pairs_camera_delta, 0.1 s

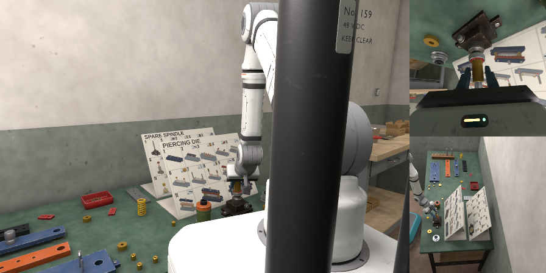R 127 184 958, -6 57 82, -100 1 -8, 33. Base. Camera 462, 0 -98 -18

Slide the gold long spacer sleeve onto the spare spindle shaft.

position x=+0 y=+0 z=+0 rotation rx=-0.1 ry=+0.0 rz=+0.0 grip=+5
